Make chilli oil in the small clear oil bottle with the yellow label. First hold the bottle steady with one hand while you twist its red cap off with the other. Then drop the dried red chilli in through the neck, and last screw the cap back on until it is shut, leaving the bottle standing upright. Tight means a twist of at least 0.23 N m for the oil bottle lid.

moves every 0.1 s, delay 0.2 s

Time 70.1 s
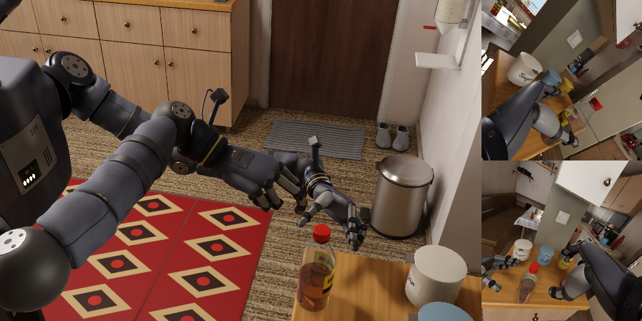C534 R516625409542591505579466450064t515507625i524586626m506586625r490541565l478539559e438597348 L545664433459507409409500541096t515511623i521400626m504396625r487396621l472398604e464664500

done
